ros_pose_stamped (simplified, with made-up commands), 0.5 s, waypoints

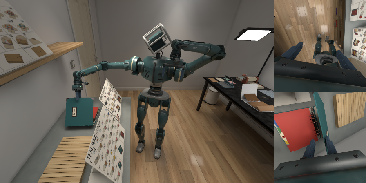R 477 -574 1052, 42 19 -89, 82 34 46, 34. L 312 163 1317, 0 0 -100, 0 -100 0, 110. Base. Camera 1151 205 1649, -82 -29 -50, -34 94 2
right_pose: {position: {x: 0.4772, y: -0.5744, z: 1.0521}, orientation: {x: 0.538, y: 0.809, z: 0.201, w: 0.127}}
right_gripper: {position: 0.0340}
left_pose: {position: {x: 0.3125, y: 0.1633, z: 1.3171}, orientation: {x: 1.000, y: 0.001, z: 0.000, w: 0.001}}
left_gripper: {position: 0.1100}
base: {forward: 0.0000, left: 0.0000, turn_left: 0.000}

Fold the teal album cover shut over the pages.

right_pose: {position: {x: 0.4133, y: -0.6004, z: 0.9981}, orientation: {x: 0.529, y: 0.799, z: 0.244, w: 0.150}}
left_pose: {position: {x: 0.3126, y: 0.1634, z: 1.3168}, orientation: {x: 1.000, y: 0.001, z: 0.000, w: 0.000}}
base: {forward: 0.0001, left: 0.0000, turn_left: 0.000}
